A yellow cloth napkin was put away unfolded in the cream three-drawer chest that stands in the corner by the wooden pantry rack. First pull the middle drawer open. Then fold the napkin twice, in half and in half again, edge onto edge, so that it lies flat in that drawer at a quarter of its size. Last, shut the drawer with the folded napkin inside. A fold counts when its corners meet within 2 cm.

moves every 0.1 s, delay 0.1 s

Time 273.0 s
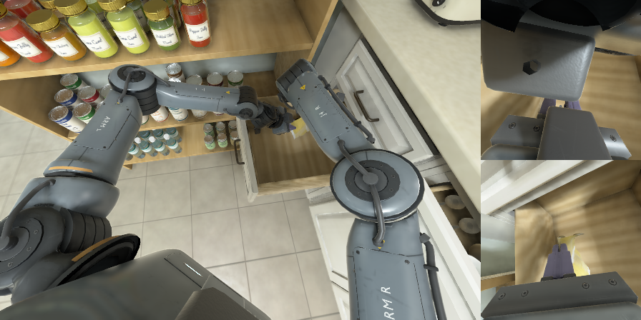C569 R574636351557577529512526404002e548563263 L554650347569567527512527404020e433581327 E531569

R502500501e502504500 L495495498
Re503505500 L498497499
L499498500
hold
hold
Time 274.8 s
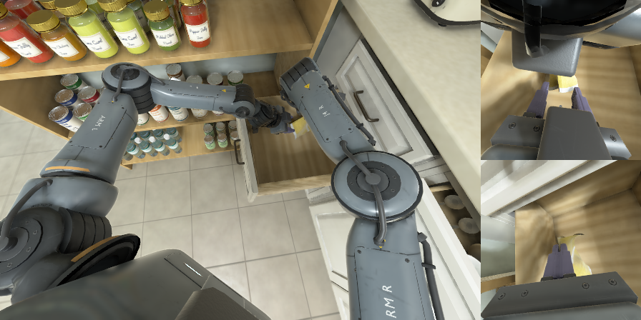C569 R575636352557577529512527404002e548565263 L552648347569567527511527404060e431580328 E531569

hold
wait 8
L500500500500501500515
L500501500500504501500
L499501501500507502500
L499500501500510503500
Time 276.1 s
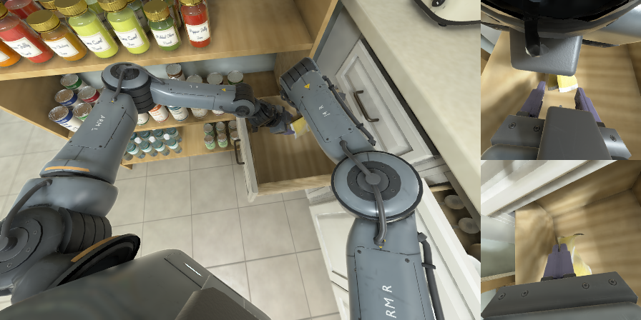C569 R575636352557577529512526404002e548565263 L552649347569569521503527404068e431579328 E531569

L499501501500511503500
L499501501500511503500
L498501500500509503500
L499500500500505502500
L500500500500502501500
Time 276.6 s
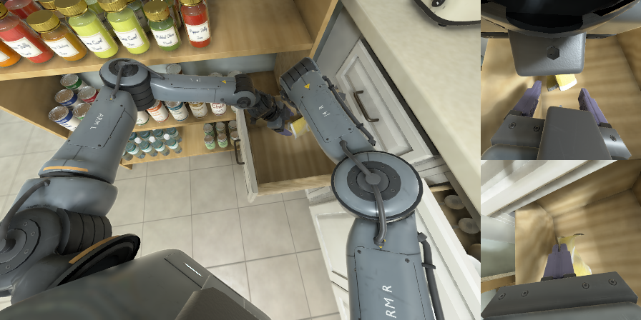C569 R575636352557577529512527404002e548565263 L552649347569572511487527405075e433577328 E531569

L500500500500501500500
hold
hold
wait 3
Re505507499
Re508512499
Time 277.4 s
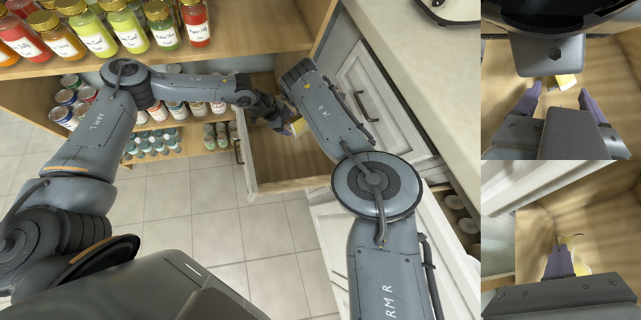C569 R575636352558577529512527404002e549566262 L552649347569572510486527405075e433577328 E531569

R501500500e507512499
Re507511499
Re508511499
hold
Re508510499
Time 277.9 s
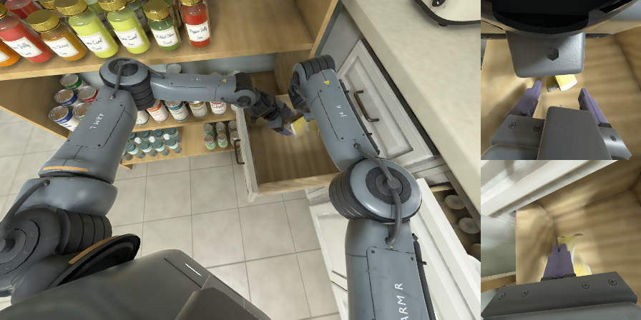C569 R575636352557577528512526404002e552571262 L552649347569572510486527405075e433577328 E531569

Re510514497
Re510515497
Re509514497
Re509515497
Re508516496
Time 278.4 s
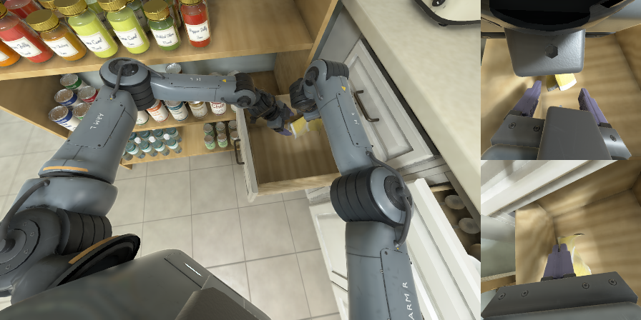C569 R575636352557577528512526404002e557579260 L552649347569572510486527405075e433577328 E531569

Re507518495
Re506520494
Re507521494
Re506522493
Re505522493
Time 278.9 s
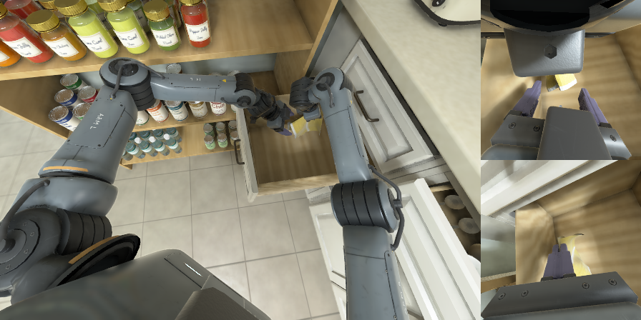C569 R575636352557577528512526404002e560590257 L552649347569572510486527405075e433577328 E531569

Re504522492
Re504521492
Re503520492
Re503518492
R500500500e502516492
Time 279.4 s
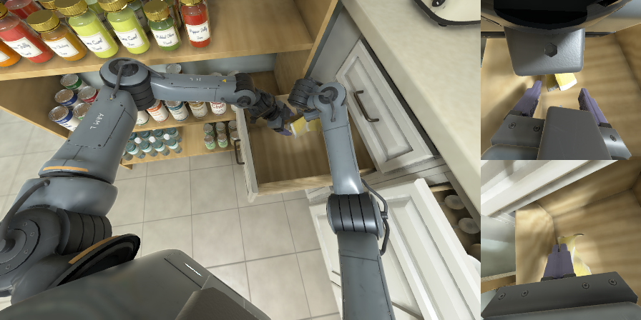C569 R575636352557577528512526404002e562601253 L552649347569572510486527405075e433577328 E531569

Re502514493
Re502512494
R500497499 L500498500
R500493498501500499500 L501494499
R501486497501500498500 L502487497500500498500
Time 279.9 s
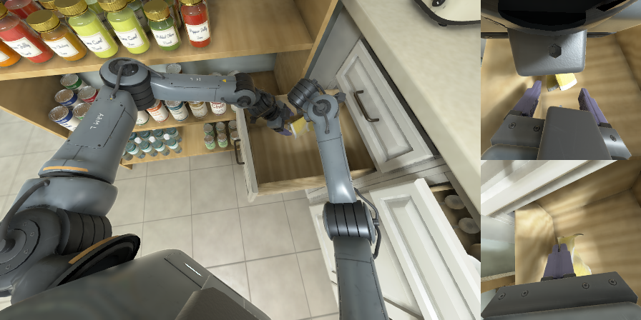C569 R575635351558576529512527404002e563606250 L552648347569572510486527405075e432577328 E531569

R501478495500500497500 L502479495501500497500e495490501
R501472494500500497500 L502474493501500497500
R500468493500500496500 L503471492500500496500
R501467492501500495500 L504472492500500495500
R499467492501500493500 L504472493501500493500
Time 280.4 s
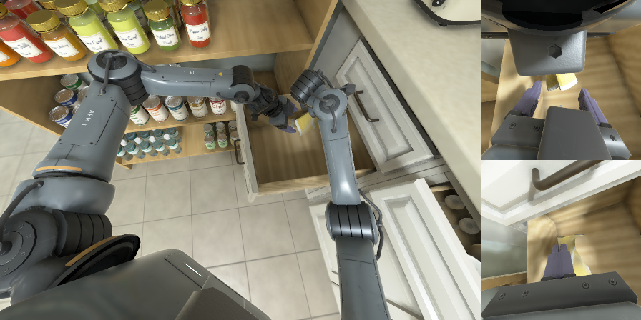C569 R575619347563572530515527405002e564605250 L553634343574567511488529405075e428572328 E531569

R498467492501500490500 L504474492502500490500
R496467492502500487500 L503477493502500488500
R495470492502501486500 L503481493502501486500e483508498
R494474492502501485500 L503483494502501484500e483511497
R492479493502500485500 L502488495502500484500e484514497
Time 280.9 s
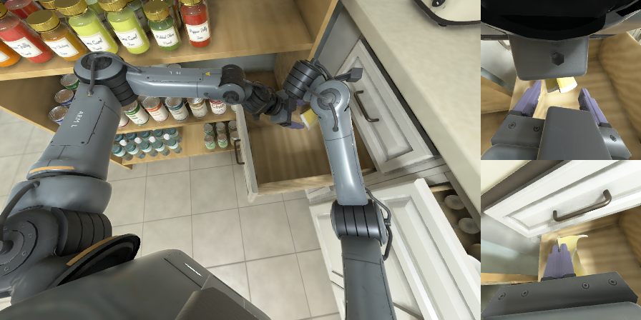C569 R574604343577556531520526405002e566600251 L555623339586550512494534406075e420576327 E531569

R490484494502500485500e508492501 L500493495502500485500e486518496
R491488495502500487500e507492500 L499496495502500488500
R494491496501500491500e504493501 L500497497501500491500
R497496498500500496500e503496501 L500498500500500494500
R499498500e501498500
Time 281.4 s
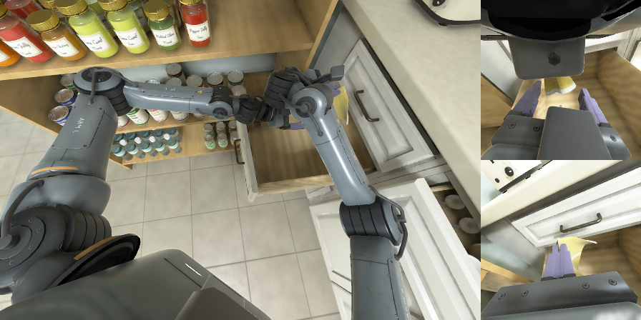C569 R569596340587536533525523406002e569596252 L555619338595528514503537407075e415582326 E531569

Re499500500 L500500500
hold
R500501500
hold
hold
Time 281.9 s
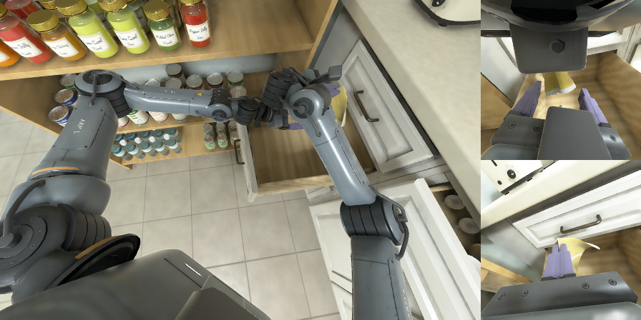C569 R569596340587536533525523406002e569596252 L555619337595528514503537407075e415583326 E531569

hold
hold
hold
hold
hold
hold
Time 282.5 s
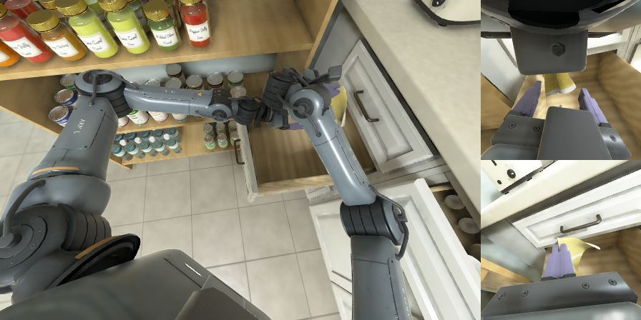C569 R569596341587536533525523406002e569596252 L555619337595528514503537407075e415582326 E531569

hold
hold
hold
L500500500500498501510
L500501499500496501500
L500501498500493502500
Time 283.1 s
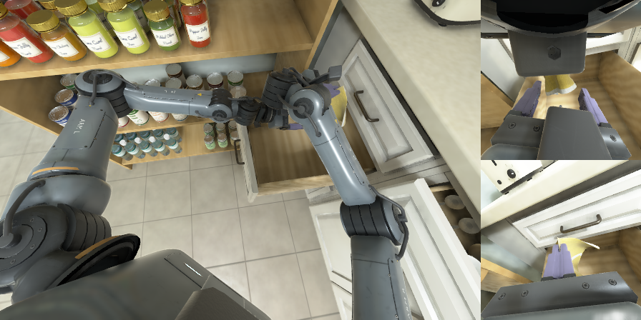C569 R569596341587536533525523406002e569596252 L555619337594528517505537407075e415583326 E531569

L499501498499490503500
L499501498499488503500
L498501498499489503500
L499501499500492503500
L500500500500494502500
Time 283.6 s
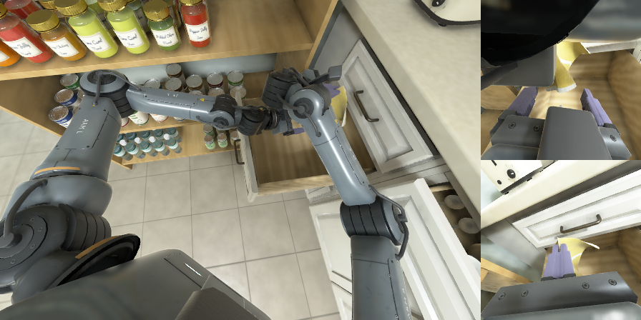C569 R569596340587536533525523406002e569596252 L554620336588534533521537409085e418583326 E531569

hold
L499500499
hold
hold
R501498500500500502500 L500497500499500502500
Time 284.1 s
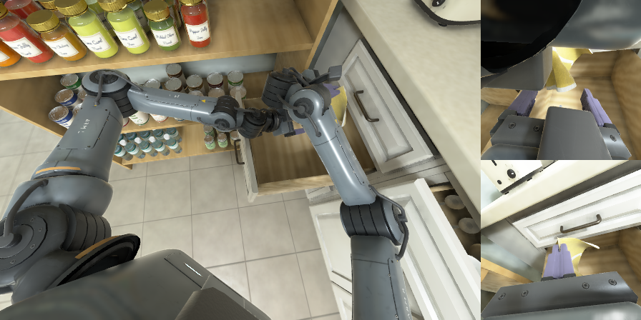C569 R569596341587536533525523406002e569596252 L554620336587535536523536410085e418583326 E531569

R503495500500500505500 L499493500499500505500
R503492501499500508500 L494487500499500508500
R504491501498500510500 L487485499499500511500e499474503
R503493501499500509500 L475487499499500509500e487475500
R502496500500500505500 L464491498499500506500e472484496
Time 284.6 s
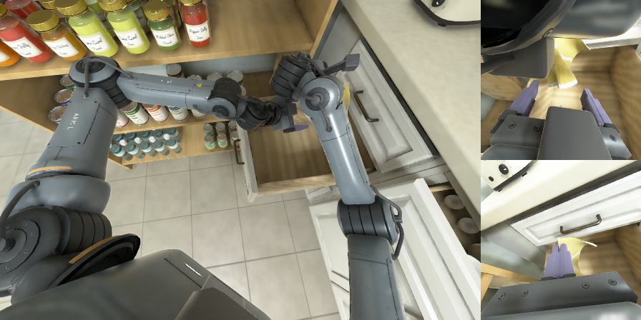C569 R571592341581550532521525406002e567597252 L546613336581548535517538409085e416573327 E531569

R500499499500500502500 L456496496
L452497496
L450499497499500501500
L450497498499500501460
L451496500500500503460
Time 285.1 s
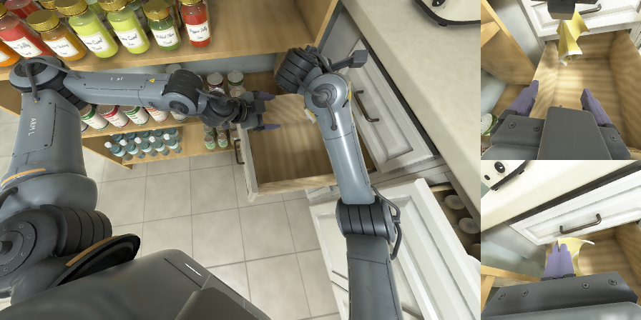C569 R571592341580551532521525406002e567598252 L521611334579550535516537409085e390571318 E531569

L450495502500500504460
L451493504499500505500
L451492506499500507460
R500500501 L451492507499500507500
R498501501499499500500 L453492506499500507500
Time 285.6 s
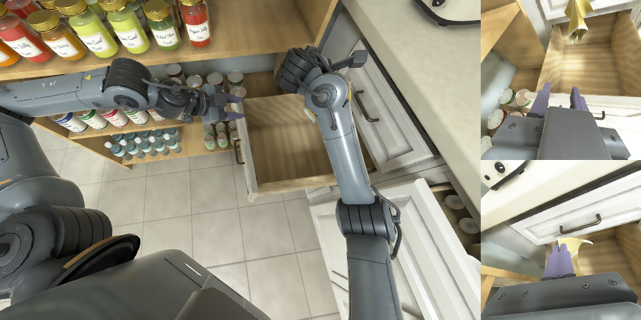C569 R571592341580551532521525406002e567598252 L491607337573560534512538408030e368568302 E531569

R494503501498495500500 L460494505499500506500
R489506502497492499500 L468495505499500505500
R485509503496489499500 L478496504499500503500
R479511505495485499500 L485498503499500502500
R477513505494484499500 L487498503500500502500
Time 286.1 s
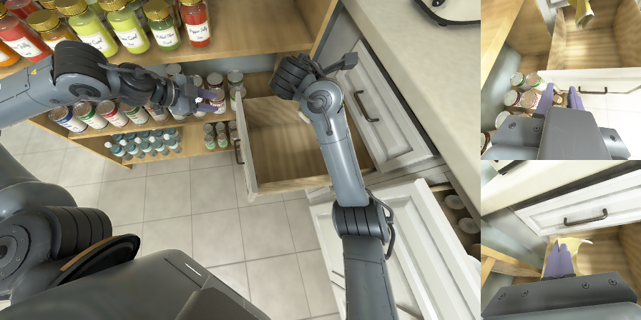C569 R564596342574552542538519409002e565602251 L477605339569565533510537408030e360568291 E531569

R477513504494484499500 L488498503500500503500
R477514504494484499500 L488498502
R477514505494484499500 L488498502500500502500
R477513505494484499500 L488498502500500502500
R476513504494483499500 L488498503499500502500
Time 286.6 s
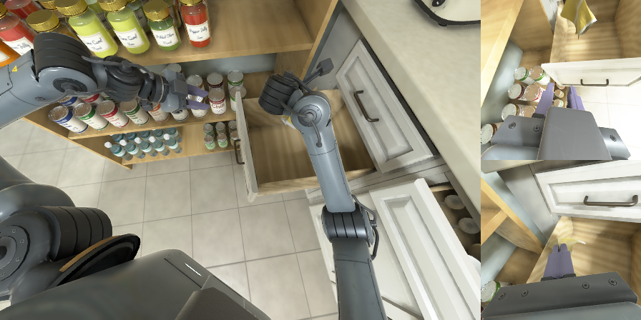C569 R551604345560557556564508424002e562609249 L470604340566568533508537408030e357568287 E531569

R477513504495484500500 L489498503499500502500
R480512503495486500500 L490499502500500502500
R485509502496490499500 L493499501
R490505502497493499500 L495499501e499504499
R496503501
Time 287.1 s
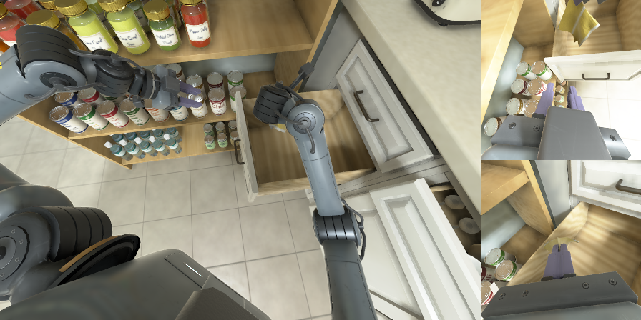C569 R541609346547562564580501440002e558613248 L465603341564569533507537407030e356568285 E531569

R499501500
hold
hold
hold
hold
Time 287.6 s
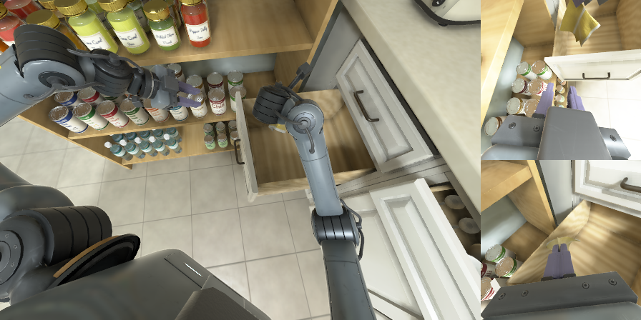C569 R541609346547562564580501440002e558613248 L465603341564569533507537407030e356569285 E531569

hold
hold
hold
hold
hold
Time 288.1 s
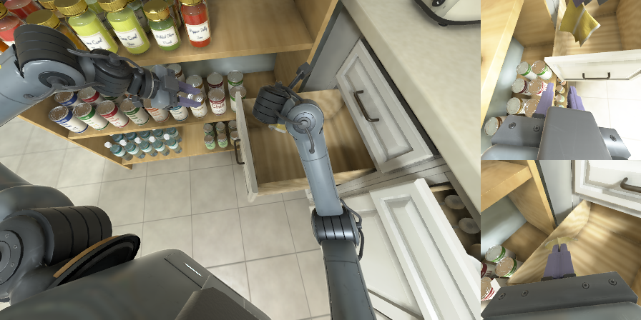C569 R541609346547562564580501440002e558613248 L465603341564569533507537407030e356569285 E531569

hold
hold
Re504501498
Re508502496
hold
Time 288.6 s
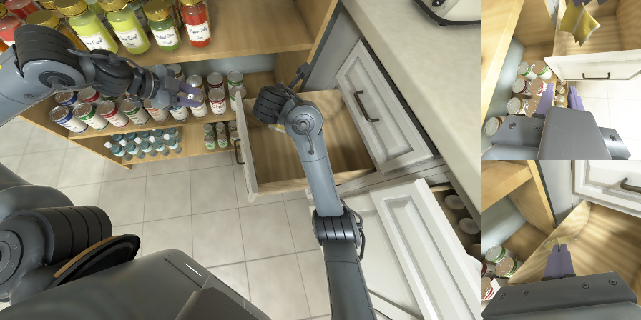C569 R541609346547562563580501440002e559614247 L465603341564569533507537407030e356569285 E531569

Re509502496
hold
Re509499497
hold
Re507498498
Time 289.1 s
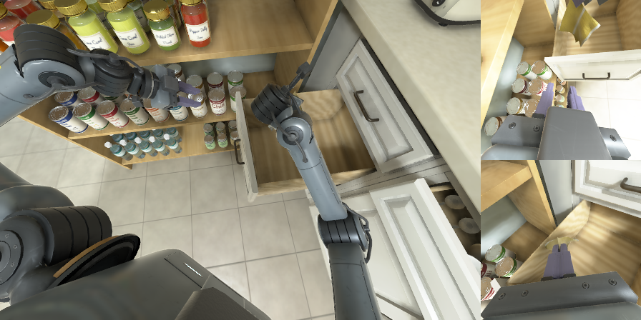C569 R541609346547562563580501440002e563614245 L465603341564569533507537407030e356569285 E531569

hold
Re505496501
hold
Re502495502
Re501493504
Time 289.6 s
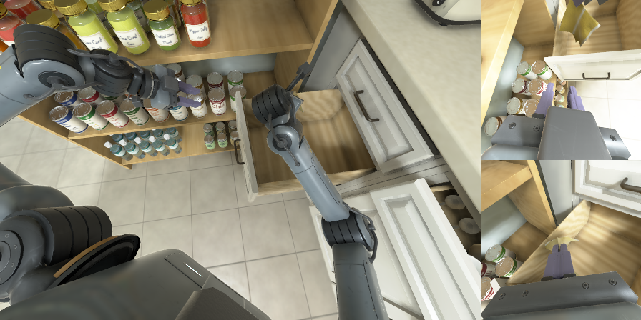C569 R541609346546562564580501441002e565612246 L465603341564569533507537407030e356569285 E531569

hold
Re499493505
Re498490506
Re497490507
Re496491507
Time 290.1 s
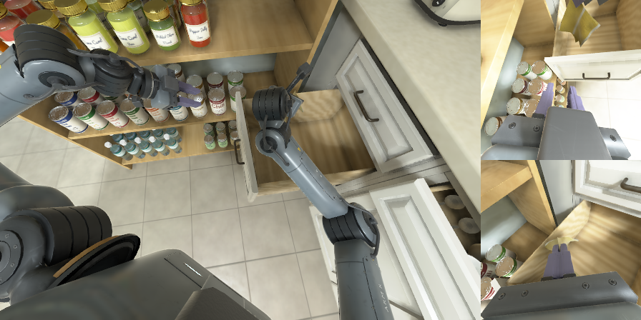C569 R541609346546561564581501441002e564608248 L465603341564569533507537407030e356569285 E531569

Re495491507
Re494490507
hold
hold
hold
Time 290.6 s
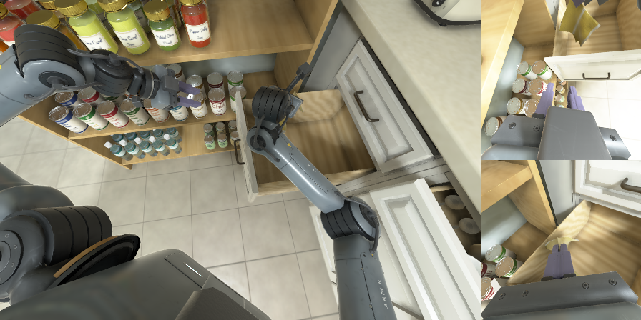C569 R541609346547562564580501440002e562604251 L465603341564569533507537407030e356569285 E531569

hold
hold
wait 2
R497498500501498500500
R492495499502495499500
R484492498502491498500
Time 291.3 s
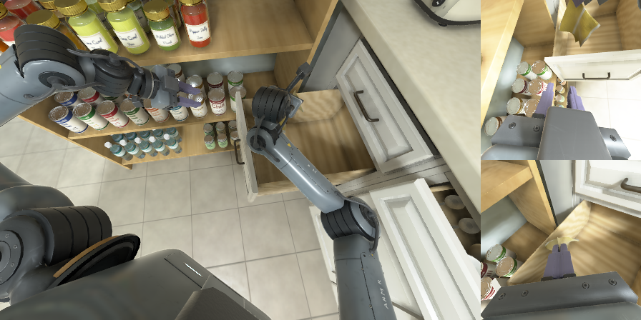C569 R540609346545561565582501442002e562605251 L465603341564569533507537407030e356569285 E531569

R478490498503488498500e498515493
R473491500504485498500e493523490
R472493502504484498500e487527488
R472495503504485499500e482528487
R475497505504486499500e480527487
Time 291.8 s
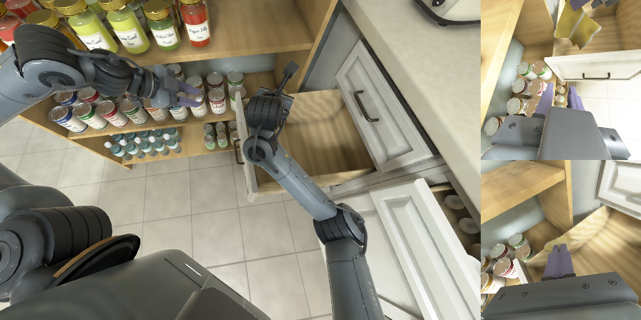C569 R527604346529555578593501464002e557617246 L465603341564569533507537407030e356569285 E531569

R482499504504489499500
R489499502503493499500
R494499501
R499500501500499500500
hold
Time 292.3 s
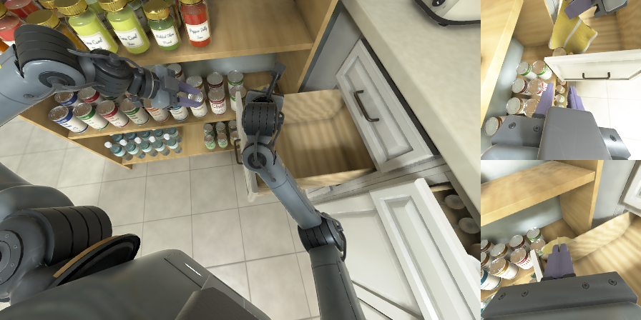C569 R519603348519551584598501478002e552623242 L465603341564569533507537407030e356569285 E531569

hold
hold
hold
hold
hold
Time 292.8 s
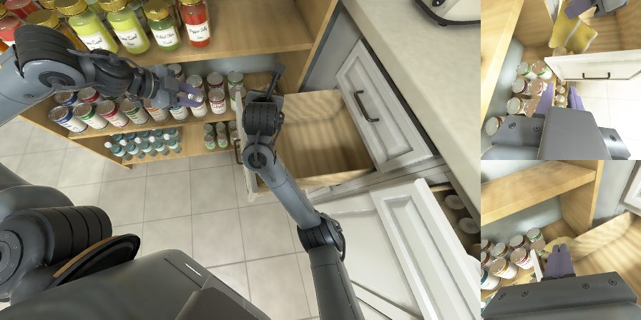C569 R519604348518551584598501478002e552623242 L465603341564569533507537407030e356569285 E531569

hold
hold
hold
hold
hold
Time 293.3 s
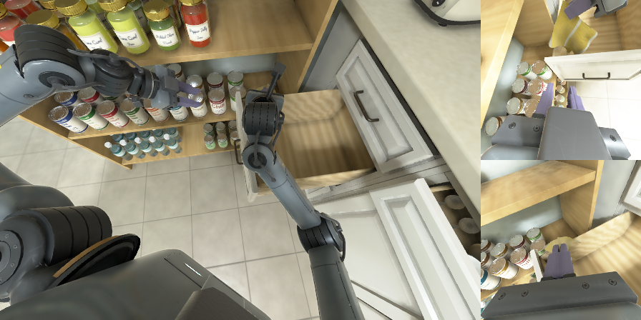C569 R520604348518551584598501478002e552623242 L465603341564569533507537407030e356569285 E531569

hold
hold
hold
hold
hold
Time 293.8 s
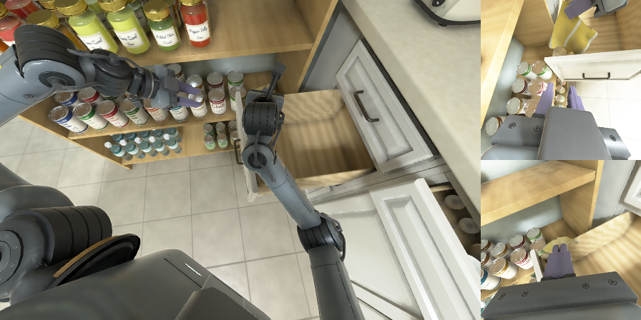C569 R520604348518551584598501478002e552623242 L465603341564569533507537407030e356569285 E531569

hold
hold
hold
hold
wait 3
R499500500e505500499
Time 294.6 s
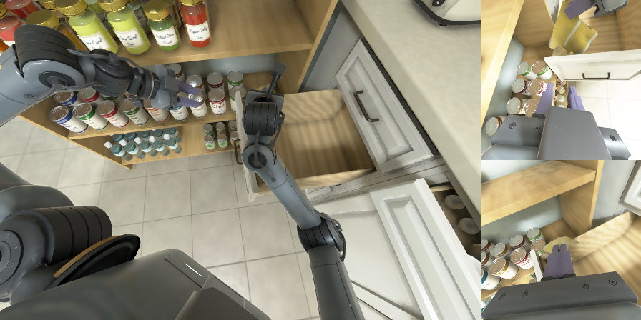C569 R520604348518551584598501478002e552623242 L465603341564569533507537407030e356569285 E531569

Re510500497
Re511500497
R500499500e509500497
Re508499498
hold
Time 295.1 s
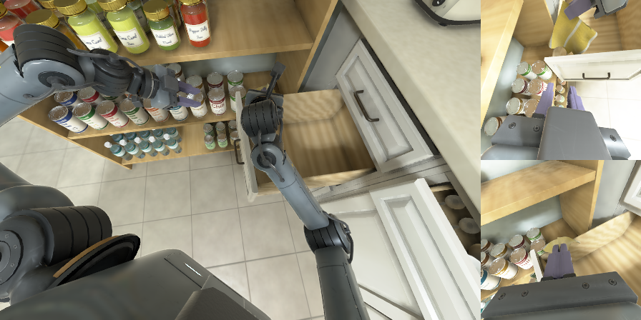C569 R519603348519551584598501478002e557622242 L465603341564569533507537407030e356569285 E531569

Re505498499
Re507496501
Re506495502
Re503495503
Re502493504
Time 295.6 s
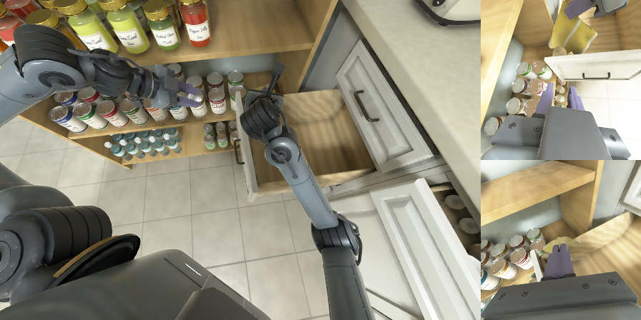C569 R519603348519551584598501478002e561619242 L465603341564569533507537407030e356569285 E531569

Re502492505
Re502491506
Re502489507
Re502487508
Re503485509
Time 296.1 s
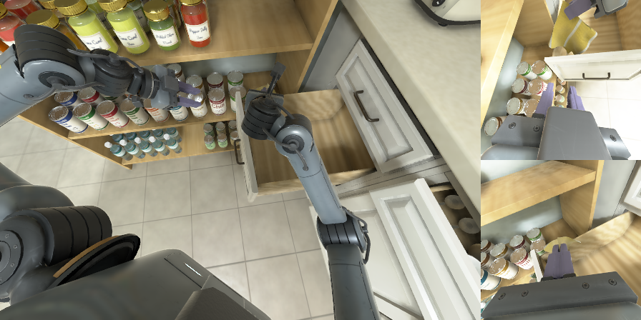C569 R519603348518551584598501478002e563613246 L465603341564569533507537407030e356569285 E531569

Re504482509
Re505479510
Re507476510
Re509471510
Re511466509
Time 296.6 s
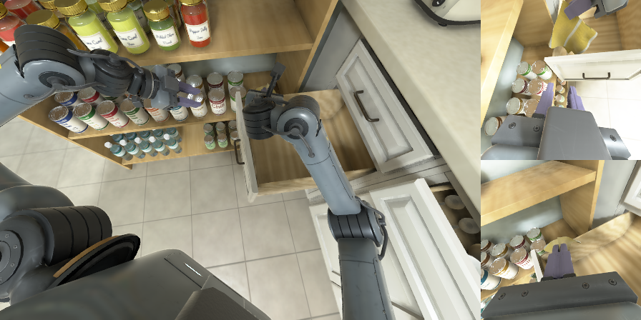C569 R519603348518551584598501478002e567600251 L465603341564569533507537407030e356569285 E531569

R500500500e512465508
Re507475505
R500500500
hold
hold
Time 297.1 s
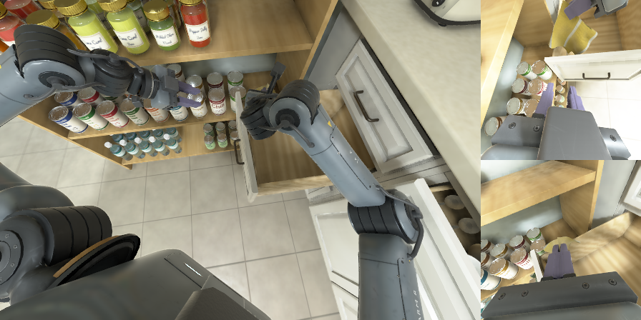C569 R519603348518551584598501478002e570590253 L465603341564569533507537407030e356569285 E531569

R500500500
hold
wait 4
Re505483502
Re508466503
Re508461503
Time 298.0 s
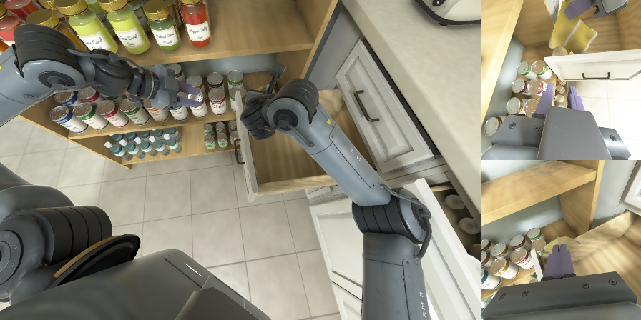C569 R519604348519551584598501478002e572583254 L465603341564569533507537407030e356569285 E531569

R500500500e506461503
Re502460501
Re499459501
Re497460499
Re494460498
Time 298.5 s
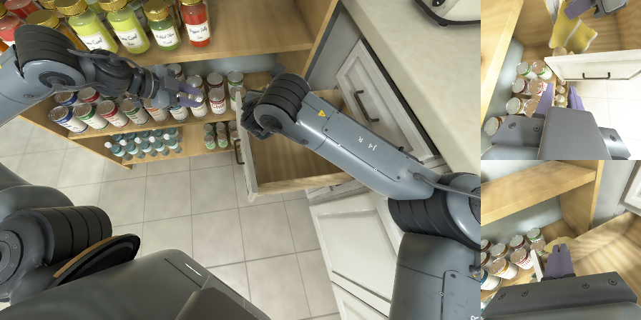C569 R519604348519551584598501478002e572560254 L465603341564569533507537407030e356569285 E531569

Re491459497
Re488461496
Re485461495
Re482462494
Re479464493
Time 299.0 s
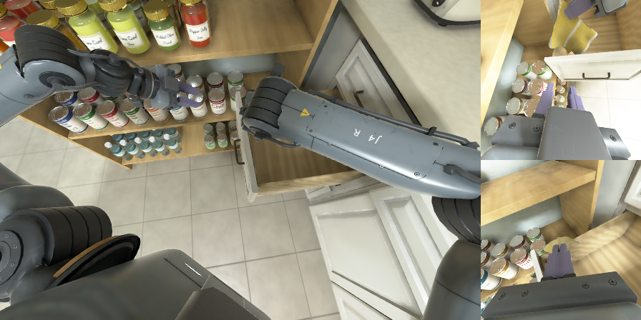C569 R519604348518551584598501478002e565539252 L465603341564569533507537407030e356569285 E531569

Re478469493
Re486481495
hold
R501500500
hold
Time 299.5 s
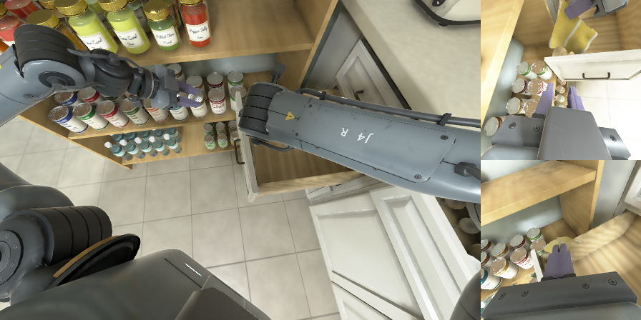C569 R519603348518551584598501478002e559530250 L465603341564569533507537407030e356569285 E531569

hold
hold
hold
hold
hold
